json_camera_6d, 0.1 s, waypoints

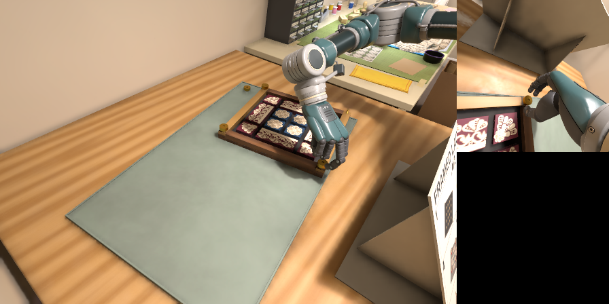R 228 13 688, -2 78 63, 52 55 -66, 32, tips 15 23 124, 24 71 126, 6 70 125, -10 40 64, -21 39 59. Base. Camera 522, 3 -75 -66
{"arm": {"position": [0.228, 0.013, 0.688], "rotation": [0.855, -0.317, 0.411, 0.519, 0.546, -0.658], "gripper": 0.032, "thumb": [0.015, 0.023, 0.124], "index": [0.024, 0.071, 0.126], "middle": [0.006, 0.070, 0.125], "ring": [-0.010, 0.040, 0.064], "little": [-0.021, 0.039, 0.059]}, "base": [0.000, 0.000, 0.000]}

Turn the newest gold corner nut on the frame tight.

{"arm": {"position": [0.228, 0.013, 0.688], "rotation": [0.301, -0.623, 0.722, 0.954, 0.192, -0.231], "gripper": 0.032, "thumb": [0.015, 0.023, 0.124], "index": [0.024, 0.070, 0.125], "middle": [0.006, 0.070, 0.125], "ring": [-0.010, 0.040, 0.066], "little": [-0.021, 0.039, 0.060]}, "base": [0.000, 0.000, -0.001]}
